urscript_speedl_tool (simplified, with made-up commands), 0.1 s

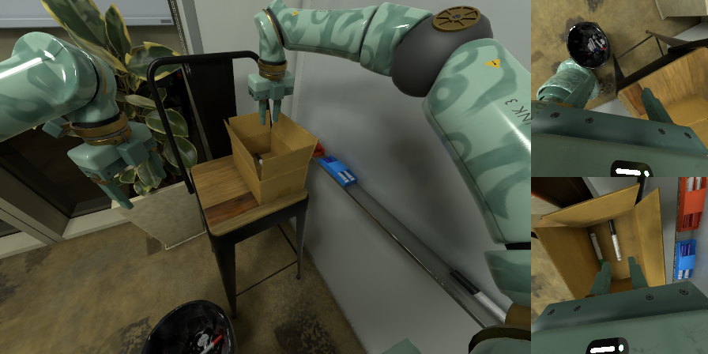R 11 233 506, -4 99 12, 91 -1 42, 31. L -257 271 260, 0 100 0, 31 0 95, 82. Base. Head -21 43. Camera 1203, 0 68 73, 100 0 0

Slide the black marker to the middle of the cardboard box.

right: speedl(in_tool([-0.026, -0.018, 0.205, 0.03, -0.03, 0.06]), a=5)
right: rq_move(184)
left: speedl(in_tool([0.000, 0.000, 0.000, 0.00, 0.00, 0.00]), a=5)
left: rq_move(64)
set_base([0.000, 0.000, 0.00])
set_head([0.00, 0.00])
